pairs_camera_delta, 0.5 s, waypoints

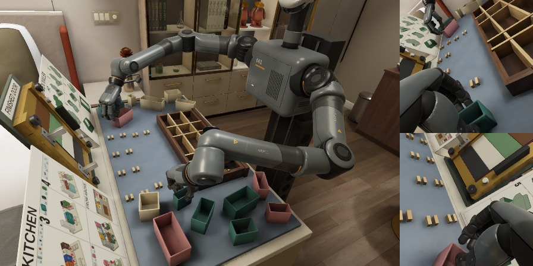R -378 -74 1055, -8 84 54, -37 48 -80, 12, tips 16 33 123, 25 61 124, 6 61 124, -13 42 61. L -51 181 730, -8 82 57, 64 48 -60, 25, tips 16 -25 124, 25 -66 125, 6 -67 124, -13 -42 57. Base. Camera 632, 7 -82 -56

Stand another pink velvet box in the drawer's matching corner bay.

R: position x=-1 y=+4 z=+2 grip=-5 thumb thumb_x=+0 thumb_y=+3 thumb_z=+1 index index_x=+0 index_y=-4 index_z=+0 middle middle_x=+0 middle_y=-4 middle_z=+1 ring ring_x=+0 ring_y=-1 ring_z=+5 | L: position x=+3 y=-36 z=-24 grip=-15 thumb thumb_x=+0 thumb_y=-4 thumb_z=-1 index index_x=+0 index_y=+3 index_z=-1 middle middle_x=+0 middle_y=+1 middle_z=+0 ring ring_x=+0 ring_y=+0 ring_z=+3 | base forward=+0 left=+0 turn_left=+0.0
